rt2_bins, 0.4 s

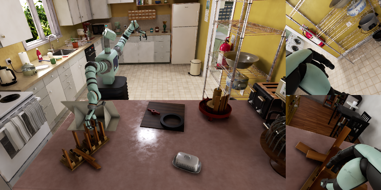R 133 -885 165, 26 -15 -95, -51 -86 0, 21, tips 13 22 105, 20 56 106, 6 56 105. L 359 349 458, 0 0 -100, -96 -29 0, 39, tips 13 -4 105, 13 -75 105, 5 -36 62. Base. Camera 577 -1706 879, -11 86 -50, 99 10 -5

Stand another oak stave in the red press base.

0 128 128 124 128 128 128 195 129 130 128 128 126 128 128 126 128 128 128 128 128 128 128 132 128 128 128 128 128 128 128 128 128 128 128 128
